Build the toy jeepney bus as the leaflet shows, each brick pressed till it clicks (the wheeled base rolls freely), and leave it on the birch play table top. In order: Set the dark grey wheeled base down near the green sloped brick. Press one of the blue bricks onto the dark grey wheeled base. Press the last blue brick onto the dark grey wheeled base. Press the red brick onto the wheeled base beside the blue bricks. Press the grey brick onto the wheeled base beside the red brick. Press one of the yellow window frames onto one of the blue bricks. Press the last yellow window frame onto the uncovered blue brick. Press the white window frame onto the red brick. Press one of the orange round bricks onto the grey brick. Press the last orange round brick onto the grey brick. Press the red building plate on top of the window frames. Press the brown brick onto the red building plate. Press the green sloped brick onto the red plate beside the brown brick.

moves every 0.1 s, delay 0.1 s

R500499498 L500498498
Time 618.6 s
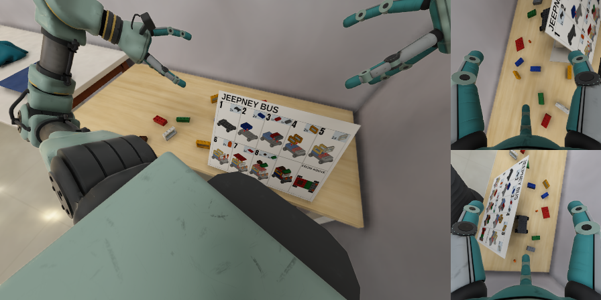C558 R569542331447577536554498584142t500418647i571541647m429541647e592482240 L463565368570566528527511404142t500582647i571459647m429459647e386575316 E540557

R500497498 L500497498
R500493498e500495503 L500492499e500493501
R500485498e500488503 L500485499e500486501
R500478498e500481503 L500478499e500478500
R500472498e499477502 L500472498e500474501
R500468498e499475502 L500468498e501471503
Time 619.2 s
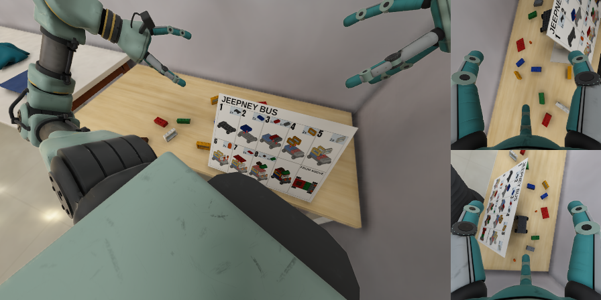C558 R569542331447577536554498584142t500418647i571541647m429541647e592481240 L463564368570566528527511404142t500582647i571459647m429459647e386573316 E540557

R500470498e499475503 L500469498e501472502
R500471499e499475503 L500470498e500472502
R500474499e500476503 L500474498e500474500
R500474498e500476503 L500474498e500474500
R500474498e500476502 L500474498e500474500
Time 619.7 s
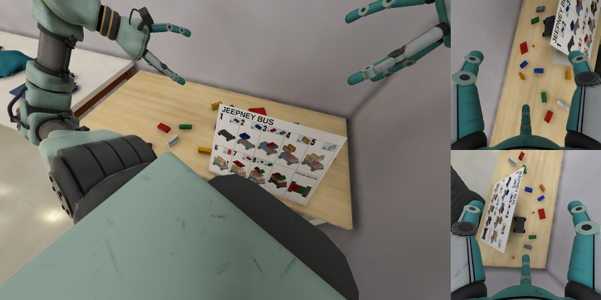C558 R569541331447577536554498584142t500418647i571541647m429541647e591481240 L463563368570566528527511404142t500582647i571459647m429459647e386572317 E540557

R501473498e500476502 L500473498e500474501
R501473498e500476503 L500473498e500474501
R501474498e500476503 L500473499e500474501
R500473498e500476503 L500473499e500474501
R500475498e500476503 L500474499e500475500
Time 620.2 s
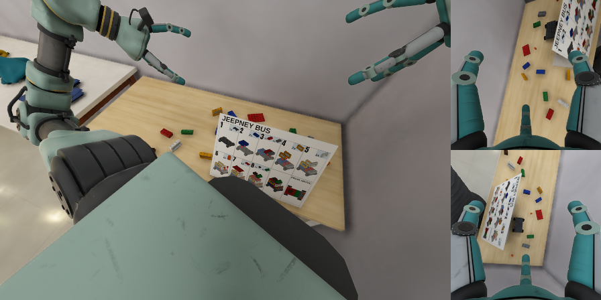C558 R569540331447577536554498584142t500418647i571541647m429541647e591482240 L462563368570566528527511404142t500582647i571459647m429459647e386573317 E540557

R500473498e500476503 L500473498e500474500
R500474498e501476503 L500474498e500474500
R500476498e501476503 L501476498e500475499
R500482498e502479504 L501481498e500479498
R500489498e502487504 L500488498e500487498
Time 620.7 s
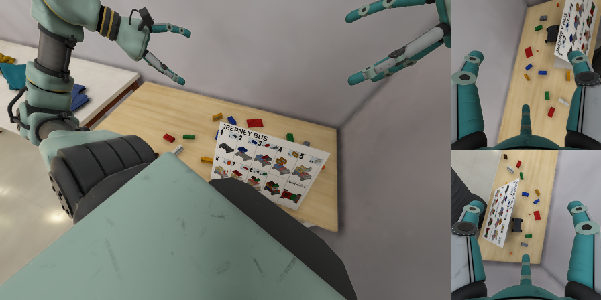C558 R569541331447577536554498584142t500418647i571541647m429541647e592481240 L463564368570566528527511404142t500582647i571459647m429459647e386573317 E540557

hold
hold
hold
hold
hold
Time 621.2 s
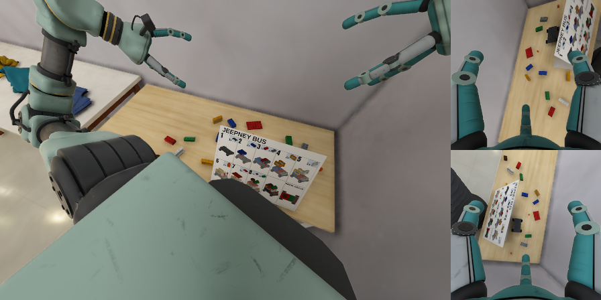C558 R569543331447577536554498584142t500418647i571541647m429541647e592483240 L462565368569566528527511404142t500582647i571459647m429459647e386575316 E540557

hold
B500500502
B500500508
B501500517
B502500525
B502500533
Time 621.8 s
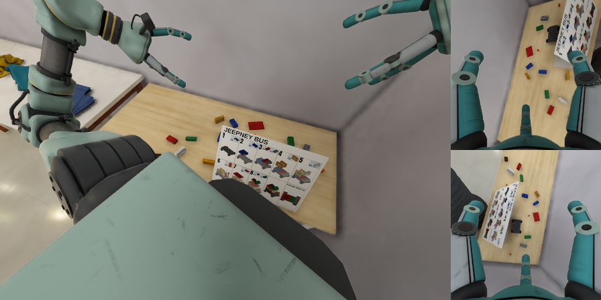C558 R569543331447577536554498584142t500418647i571541647m429541647e592483241 L462565368569566528527511405142t500582647i571459647m429459647e386575316 E540557

B502500541
B503500548
B504500554
B504501561
B504501566
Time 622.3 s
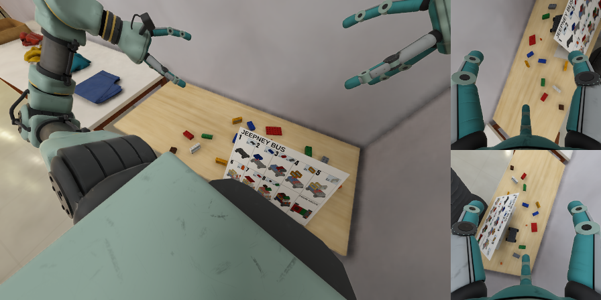C558 R569543331447577536554498584142t500418647i571541647m429541647e592483243 L462565368570566528527511404142t500582647i571459647m429459647e384575314 E540557

B504500571
B504500575
B505500579
B505501581
B505501582
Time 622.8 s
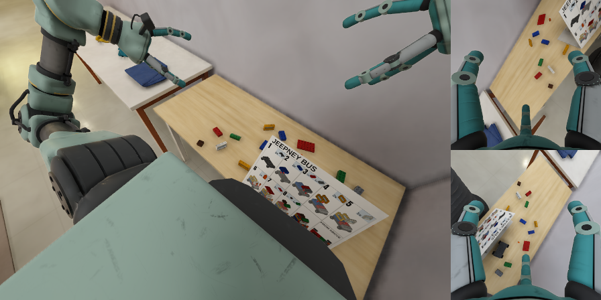C558 R569542331447577536554498584142t500418647i571541647m429541647e592482240 L462565368570566528527511404142t500582647i571459647m429459647e386575316 E540557

B505501582
B505500583
B505500582
B505500580
B504501577
